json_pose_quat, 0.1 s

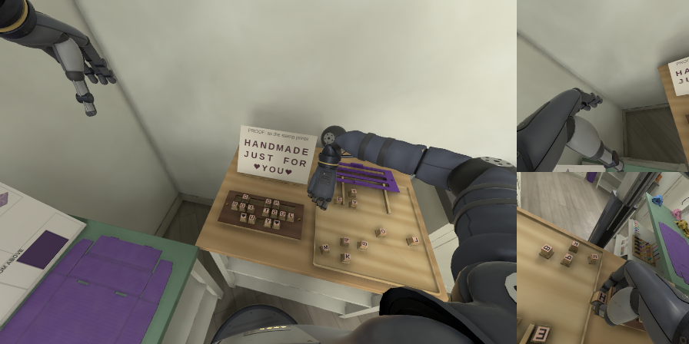R 417 -303 87, -2 -13 -99, -82 57 -6, 5, tips 15 32 124, 16 60 125, 7 45 63, -10 42 56, -22 42 51. L 537 202 475, 0 0 -100, -100 0 0, 96, tips 15 12 123, 21 -106 124, 4 -106 125, -13 -107 122, -28 -104 102. Base. Camera 125 -16 665, 63 -13 -77, -21 -98 0
{"right": {"position": [0.417, -0.303, 0.087], "rotation": [0.040, 0.461, -0.885, 0.052], "gripper": 0.005, "thumb": [0.015, 0.032, 0.124], "index": [0.016, 0.060, 0.125], "middle": [0.007, 0.045, 0.063], "ring": [-0.010, 0.042, 0.056], "little": [-0.022, 0.042, 0.051]}, "left": {"position": [0.537, 0.202, 0.475], "rotation": [0.000, -0.707, 0.707, 0.000], "gripper": 0.096, "thumb": [0.015, 0.012, 0.123], "index": [0.021, -0.106, 0.124], "middle": [0.004, -0.106, 0.125], "ring": [-0.013, -0.107, 0.122], "little": [-0.028, -0.104, 0.102]}, "base": [0.000, 0.000, 0.000]}

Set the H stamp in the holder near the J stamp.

{"right": {"position": [0.438, -0.246, 0.085], "rotation": [0.055, 0.499, -0.861, 0.083], "gripper": 0.000, "thumb": [0.016, 0.049, 0.118], "index": [0.018, 0.044, 0.119], "little": [-0.021, 0.041, 0.051]}, "left": {"position": [0.537, 0.203, 0.474]}}
